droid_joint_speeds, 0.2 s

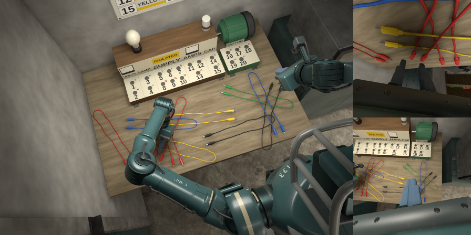R joints 150 25 -105 109 -66 76 63, 400 -41 1260, 53 8 -84, 26 -96 8, 0. L joints 103 49 -132 87 -83 99 -7, 391 413 910, -50 41 -77, -64 -77 1, 28. Torso joints 406. Base. Camera 80 329 2051, 34 -3 -94, -30 -95 -8

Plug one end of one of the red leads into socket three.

[0.00, 0.00, 0.00, 0.00, 0.00, 0.00, 0.00, 1.00, -0.14, 0.04, -0.04, -0.01, -0.11, -0.15, -0.03, 0.78, 0.000, 0.000, 0.000, 0.00]
